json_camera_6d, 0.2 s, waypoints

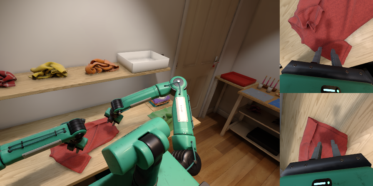R -199 206 968, -34 62 71, 86 51 -3, 29. L -358 309 764, -34 71 62, 91 40 4, 29. Base. Camera 757, 7 -86 -51
{"right": {"position": [-0.199, 0.206, 0.968], "rotation": [0.379, -0.604, 0.701, 0.862, 0.506, -0.030], "gripper": 0.029}, "left": {"position": [-0.358, 0.309, 0.764], "rotation": [0.221, -0.578, 0.785, 0.914, 0.405, 0.041], "gripper": 0.029}, "base": [0.000, 0.000, 0.000]}

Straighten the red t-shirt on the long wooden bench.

{"right": {"position": [-0.197, 0.211, 0.961], "rotation": [0.236, -0.662, 0.711, 0.919, 0.390, 0.058], "gripper": 0.031}, "left": {"position": [-0.351, 0.315, 0.757], "rotation": [0.103, -0.608, 0.787, 0.949, 0.297, 0.105], "gripper": 0.032}, "base": [0.000, 0.000, 0.000]}
